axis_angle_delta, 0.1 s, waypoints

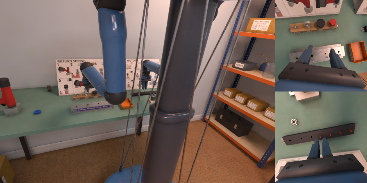R 570 -177 61, 0 0 -100, -3 100 0, 13. L 440 280 141, 48 -13 -87, -26 -96 0, 58. Base. Camera -538 319 603, 84 -33 -43, -33 -94 8

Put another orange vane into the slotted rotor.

right position: -0.1 0.0 -1.9
left position: 0.0 0.1 0.0; rotation: -0.50 0.85 -0.16 0.2
base: 0.0 0.0 0.0
